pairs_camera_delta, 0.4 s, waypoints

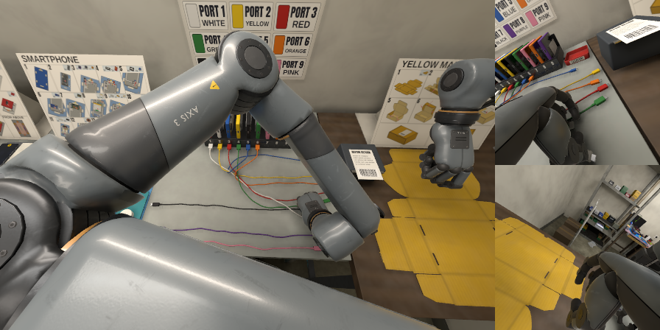R 465 23 472, 9 53 84, -11 85 -52, 13, tips 17 26 108, 26 67 109, 6 44 75, -13 40 67. L 207 152 584, 20 51 84, 21 81 -54, 10, tips 18 -28 107, 26 -65 109, 6 -44 75, -13 -40 67. Base. Head 18 58. Camera 576, 0 -54 -84

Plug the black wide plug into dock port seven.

R: position x=+1 y=-1 z=+1 rotation rx=-0.1 ry=+0.0 rz=+0.0 grip=+1 thumb thumb_x=+0 thumb_y=-1 thumb_z=+0 index index_x=+0 index_y=+0 index_z=+0 middle middle_x=+0 middle_y=+0 middle_z=-1 ring ring_x=+0 ring_y=+0 ring_z=+0 | L: position x=-17 y=-4 z=+7 rotation rx=+0.2 ry=-0.1 rz=+0.1 grip=+1 thumb thumb_x=-1 thumb_y=+1 thumb_z=+2 index index_x=+0 index_y=+0 index_z=+0 middle middle_x=+0 middle_y=+0 middle_z=+0 ring ring_x=+0 ring_y=+0 ring_z=+0 | base forward=+0 left=+0 turn_left=+0.0 | head pan=+0.1 tilt=+0.0
